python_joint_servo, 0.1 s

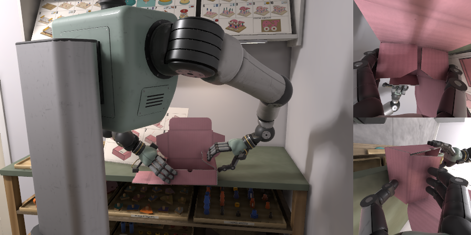R joints 71 14 -102 45 -63 53 -9, 536 -12 75, -41 71 -58, -46 39 80, 58, tips 0 -38 145, 23 40 147, 0 37 147, -23 37 146. L joints 51 66 -112 120 14 -20 -35, 425 150 39, 54 -54 -64, 71 71 0, 126, tips 0 84 141, 23 -67 147, 0 -70 146, -23 -71 146. Torso joints 859. Base. Camera -431 -592 508, 76 62 -21, 63 -78 -2
right.servo_j([1.240, 0.253, -1.772, 0.782, -1.095, 0.923, -0.154])
right.gripper.move(0.058)
right.move_thumb(0.000, -0.038, 0.145)
right.move_index(0.023, 0.040, 0.147)
right.move_middle(0.000, 0.037, 0.147)
right.move_ring(-0.023, 0.037, 0.146)
left.servo_j([0.889, 1.150, -1.962, 2.099, 0.246, -0.353, -0.619])
left.gripper.move(0.126)
left.move_thumb(0.000, 0.084, 0.141)
left.move_index(0.023, -0.067, 0.147)
left.move_middle(0.000, -0.070, 0.146)
left.move_ring(-0.023, -0.071, 0.146)
torso.move(0.859)
base.move(0.000, 0.000, 0.000)

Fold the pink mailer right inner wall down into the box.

right.servo_j([1.237, 0.256, -1.765, 0.788, -1.093, 0.910, -0.151])
right.gripper.move(0.049)
right.move_thumb(0.000, -0.033, 0.145)
right.move_index(0.023, 0.034, 0.146)
right.move_middle(0.000, 0.031, 0.146)
right.move_ring(-0.023, 0.032, 0.146)
left.servo_j([0.890, 1.147, -1.959, 2.100, 0.245, -0.356, -0.610])
left.gripper.move(0.123)
left.move_thumb(0.000, 0.082, 0.143)
left.move_index(0.023, -0.065, 0.148)
left.move_middle(0.000, -0.069, 0.147)
left.move_ring(-0.023, -0.069, 0.147)
